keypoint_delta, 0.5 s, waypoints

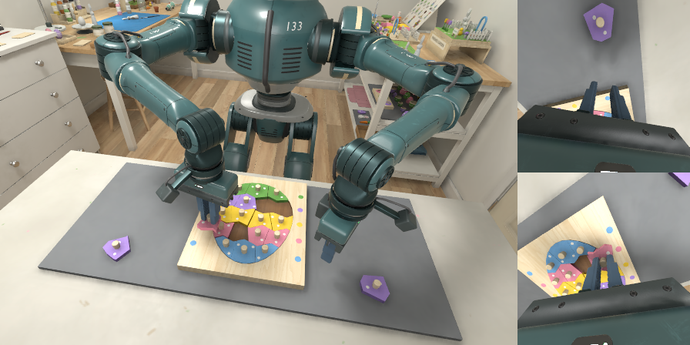R -86 443 377, -1 100 1, -92 -2 40, 12. L 156 443 300, -1 100 0, -61 -1 -79, 24. Base. Camera 529, 2 65 76, 100 -4 0

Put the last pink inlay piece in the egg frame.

R560524504491500508510501491 L589528464502501501504500500
